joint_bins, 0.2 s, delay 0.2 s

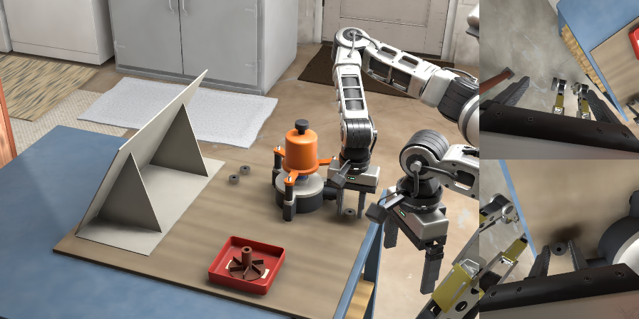R joints 113 55 -121 132 -88 73 19, 324 -200 30, 0 0 -100, 80 -59 0, 36. L joints 128 44 -108 96 117 -97 49, 434 212 233, 0 0 -100, 0 -100 0, 110. Torso joints 349. Base. Camera 949 947 963, -25 -81 -52, -95 30 -1

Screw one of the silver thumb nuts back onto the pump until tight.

128 128 128 128 128 128 128 0 128 128 128 128 128 128 128 255 128 128 128 128
